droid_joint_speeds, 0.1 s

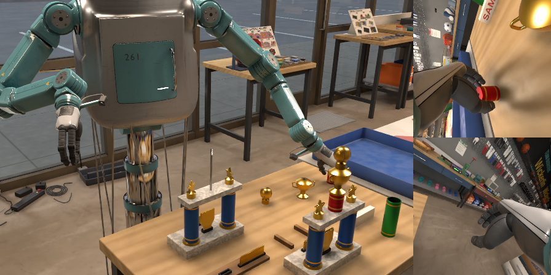R joints 4 43 -24 135 -6 -81 65, 423 -280 321, 34 -3 -94, 88 -34 33, 34, tips 15 22 124, 21 71 125, 4 72 125. L joints 1 52 -36 55 -6 -35 68, 270 667 38, -26 43 -86, -86 -51 0, 49, tips 15 -15 124, 21 -79 125, 4 -79 125. Torso joints 518. Base. Camera 1491 -384 781, -85 37 -36, 39 92 1

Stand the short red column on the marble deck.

[0.00, 0.00, 0.00, 0.00, 0.00, 0.00, 0.00, 0.65, 0.000, 0.000, 0.000, 0.000, 0.000, 0.000, 0.000, 0.000, 0.000, 0.00, -0.02, 0.00, -0.03, -0.02, 0.01, 0.01, 0.49, 0.000, 0.000, 0.000, 0.000, 0.000, 0.000, 0.000, 0.000, 0.000, 0.000, 0.000, 0.000, 0.00]
